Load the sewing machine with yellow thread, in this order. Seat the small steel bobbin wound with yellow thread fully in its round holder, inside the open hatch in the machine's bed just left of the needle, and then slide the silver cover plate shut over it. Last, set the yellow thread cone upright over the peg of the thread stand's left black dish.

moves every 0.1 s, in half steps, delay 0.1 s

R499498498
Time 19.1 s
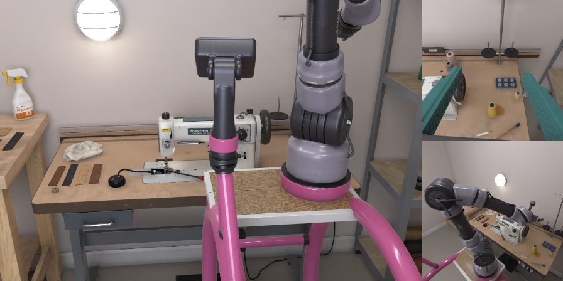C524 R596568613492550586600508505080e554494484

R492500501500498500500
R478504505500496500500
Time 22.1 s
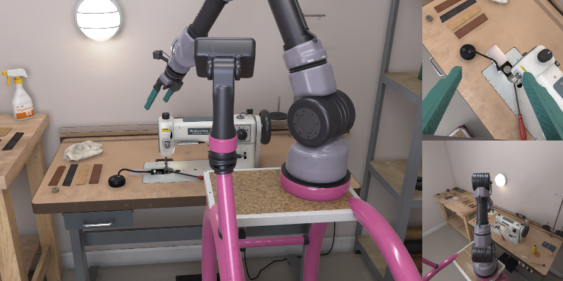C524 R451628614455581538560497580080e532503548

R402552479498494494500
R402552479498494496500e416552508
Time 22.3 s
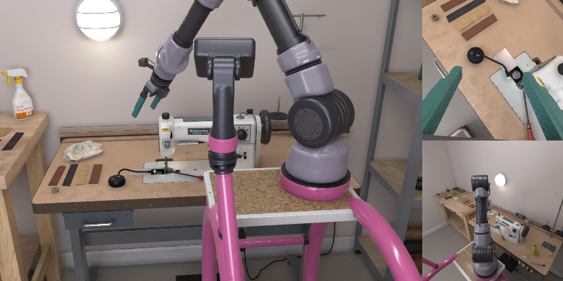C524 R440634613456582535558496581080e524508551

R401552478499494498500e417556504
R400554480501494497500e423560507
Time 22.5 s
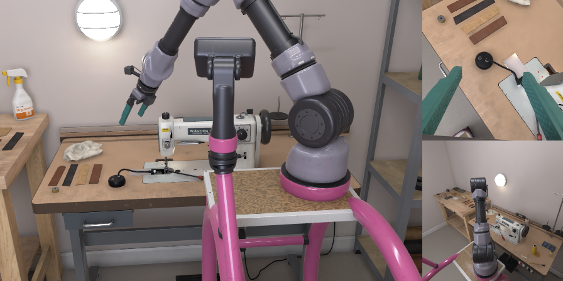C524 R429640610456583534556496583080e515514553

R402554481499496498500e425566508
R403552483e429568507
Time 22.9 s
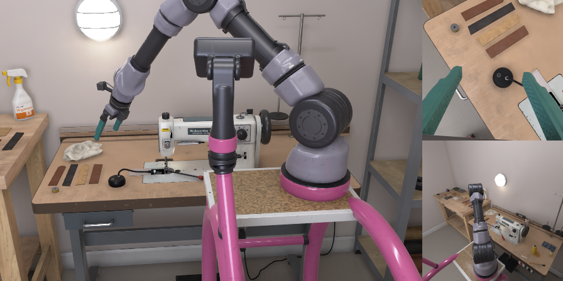C524 R410651607457584532554496584080e498528555

R403554483499500503500
R401556484
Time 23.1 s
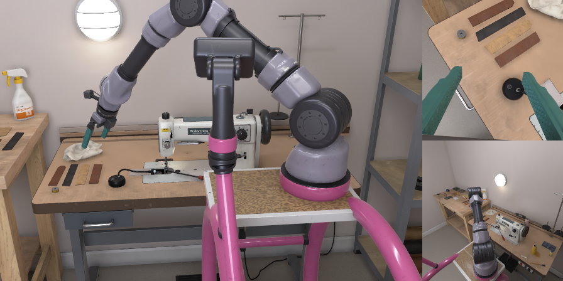C524 R396659605457585532554496584080e491536556

R404556489500502504500e448596510
R404556489501502506500
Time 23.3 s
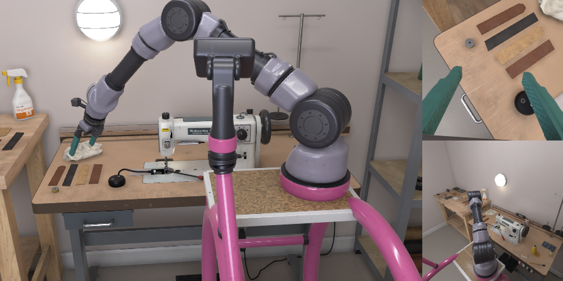C524 R386665603457584531554497584080e485546557

R409556491501504508500
R419558494500504509500
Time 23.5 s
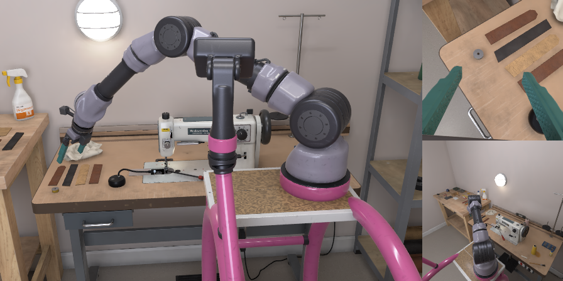C524 R375672602455584532555498583080e479558558

R434562498e472608510
R454560505e481598512
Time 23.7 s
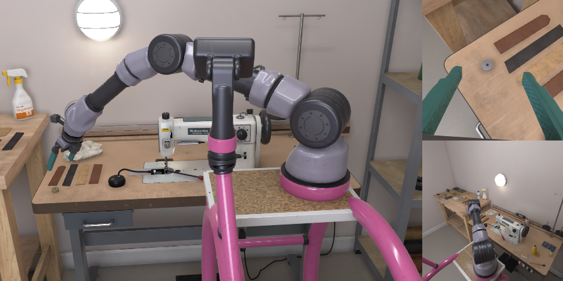C524 R367679602454583532556499583080e475569557

R471554508502500504500e487582506
R483542507
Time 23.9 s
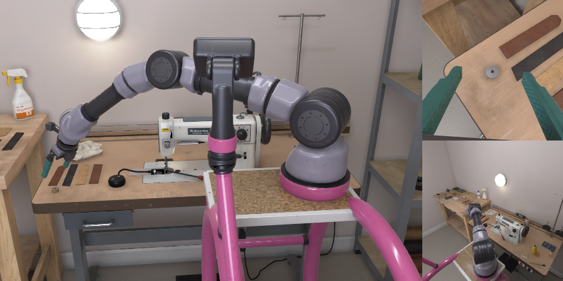C524 R363684602454583532556500583080e473581559

R493528505
R496514502
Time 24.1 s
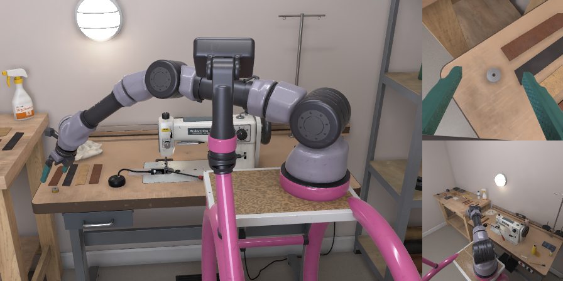C524 R361690603453582532556500583080e472588559

hold
hold
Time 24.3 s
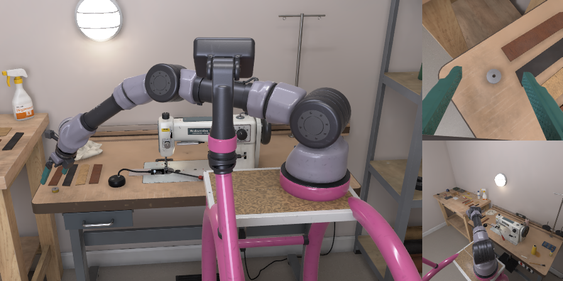C524 R360692604453582532556500583080e471591559

hold
hold
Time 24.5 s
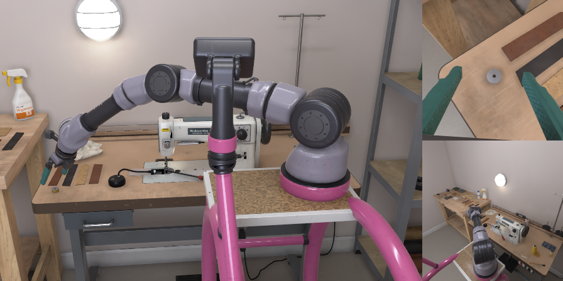C524 R360692604453582532556500583080e471591559

hold
R504492498
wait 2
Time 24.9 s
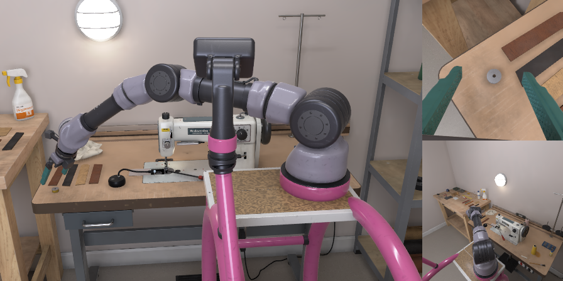C524 R360691604453582532556500583080e471590559

hold
hold
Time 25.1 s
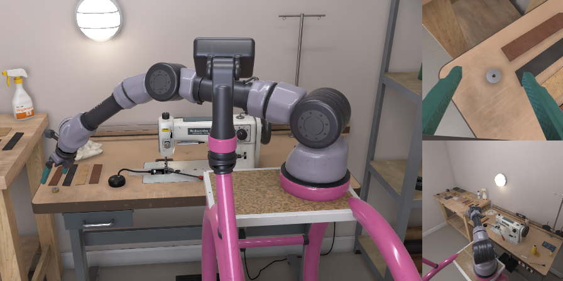C524 R360691604453582532556500583080e471590559

R498508501500500500488
R495520504500498500460
R493534509
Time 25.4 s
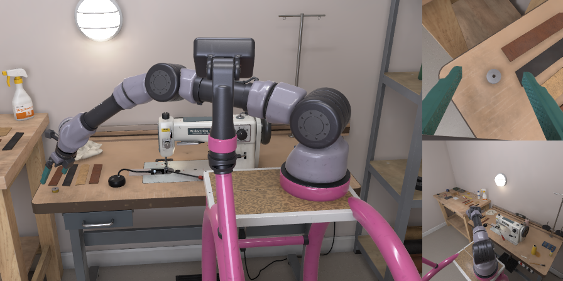C524 R360692604453582532556500583080e471591559

R492540512500498500500
R495538509
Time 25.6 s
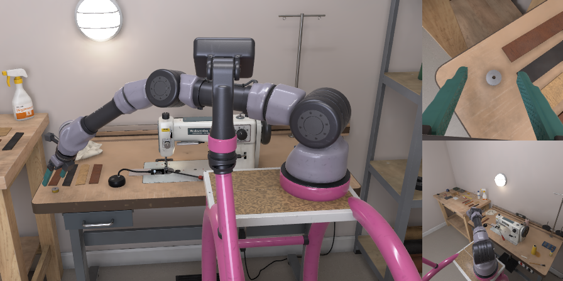C524 R359696605452582532556500583050e471597560

R500528504
R500518500
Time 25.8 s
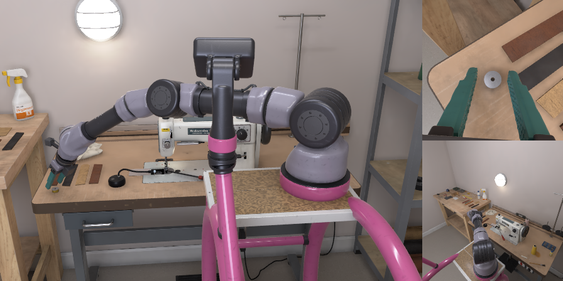C524 R358701606453582531555500583040e472604560

R499510498
hold
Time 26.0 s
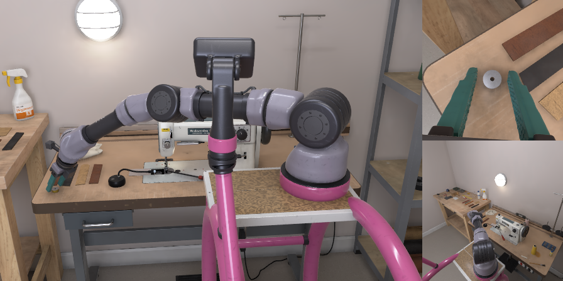C524 R358703606452582531555500583040e472607560

hold
hold
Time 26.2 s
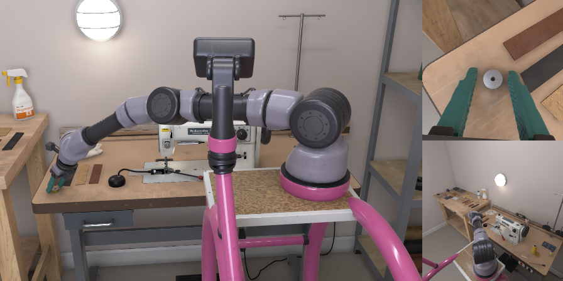C524 R358704606452582531555500583040e472608560

hold
R502496499500500500496
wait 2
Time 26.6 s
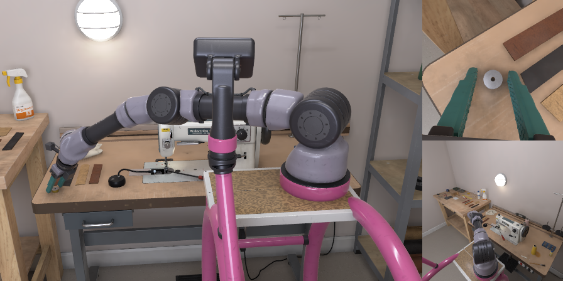C524 R358704606452582532555500583040e472608560

hold
R502496499501500502496
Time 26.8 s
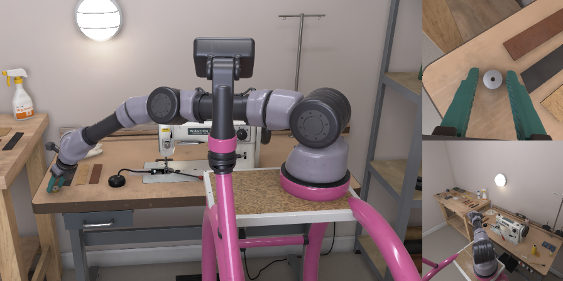C524 R358704606452582531555500583036e472608560

hold
R501496497500500500496
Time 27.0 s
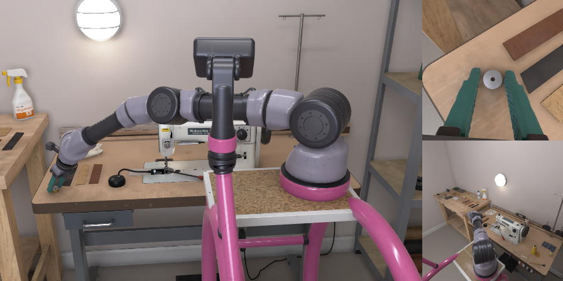C524 R358704606452582532555500583032e472608560

hold
R504498498500500500496
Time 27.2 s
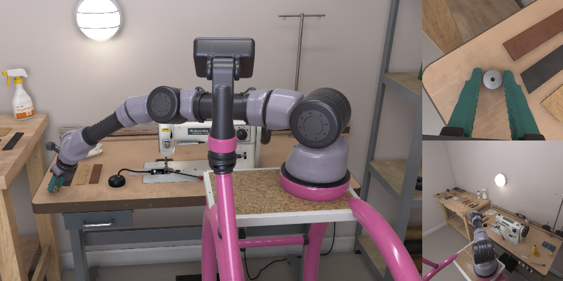C524 R358704606452582532555500583028e472608560

hold
R502496499500500500496
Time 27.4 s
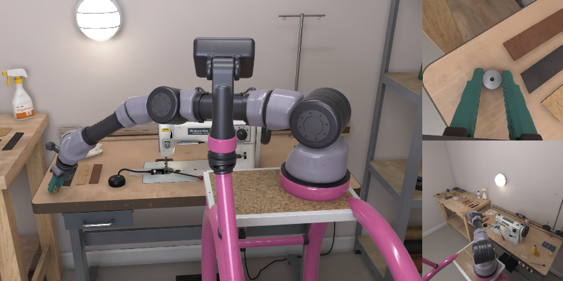C524 R358704606452582532555500583025e472608560

hold
R502492499
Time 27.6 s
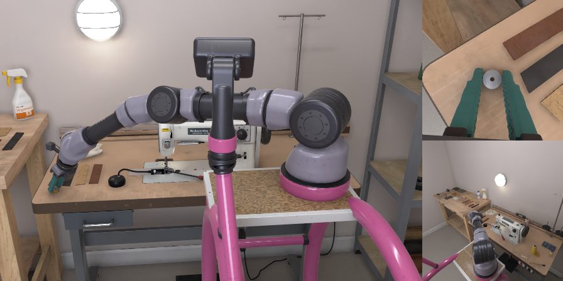C524 R358704606452582531555500583024e472608560

R502484499
R504470500500502500500
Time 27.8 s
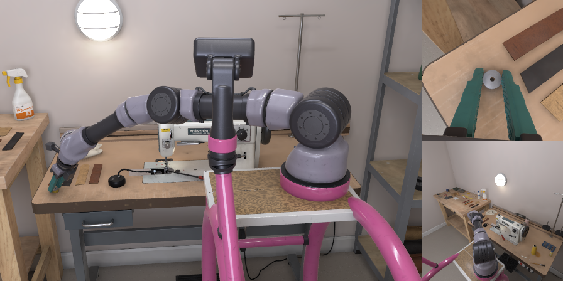C524 R358704606452582531555500583024e472608560

R514458503500508500500
R530446509500520500500
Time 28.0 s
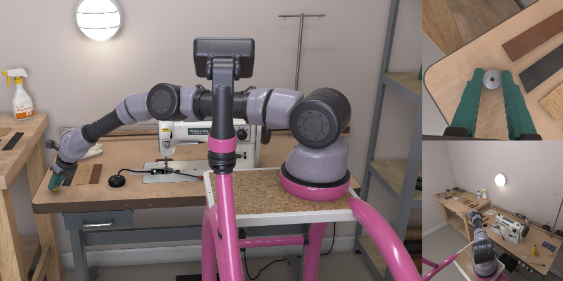C524 R358701606452582532556500583024e472604560

R548438516500532500500
R565438524500544500500e491402460
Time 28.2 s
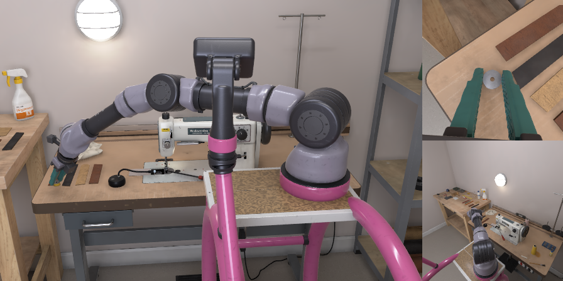C524 R361696607454582535561500579024e471596560

R578444529501550497500e494416461
R582452534501554497500e499436472
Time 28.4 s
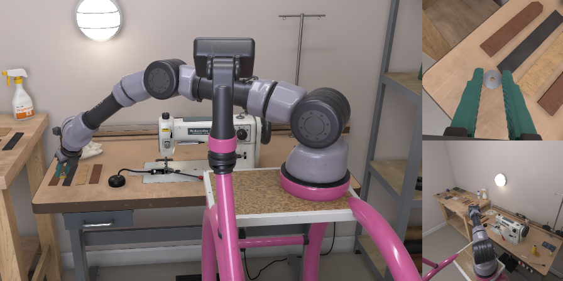C524 R368689610460582541573501569024e470585556

R581466535499556498500e501460482
R578480534500558500500e501480493
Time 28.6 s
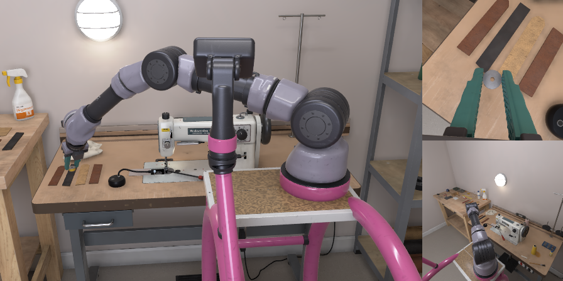C524 R377684614469582548585500553024e471577553

R576490535502556499500e503494503
R576492535501556497500e507502517
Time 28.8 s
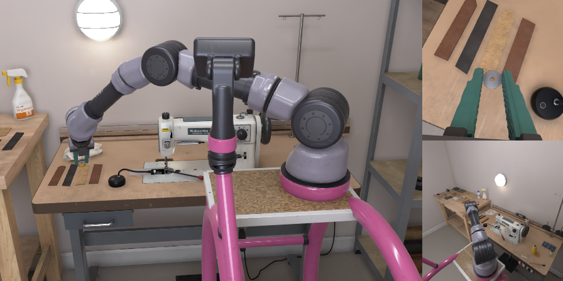C524 R383682617477582552592501539024e471574552

R575494533499556498500e510508528
R575494533500556500500e513512536
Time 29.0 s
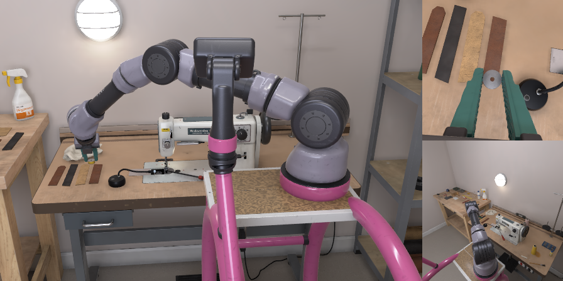C524 R393681622492582557599500514024e472574554

R574492531500556500500e515514539
R574494531500554500500e518518542
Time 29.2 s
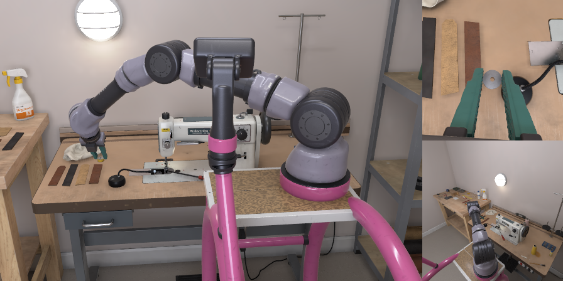C524 R401681625504582557600500493024e473575557

R574494531500554500500e520524546
R576500528499554498500e521532548
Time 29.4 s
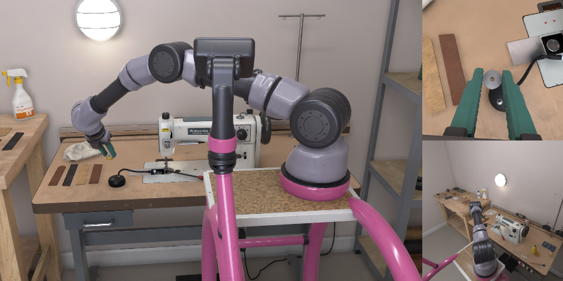C524 R409681629515582555596501473024e475576562

R572506525499554498500e519538544
R568514525502552499500e518546540
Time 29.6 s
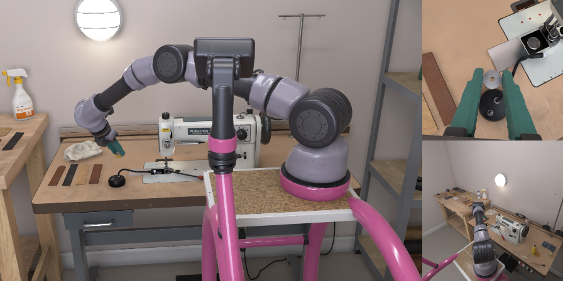C524 R415681632524582552591500458024e477579567

R565522524502550499500e519552538
R563528520500546500500e518554536
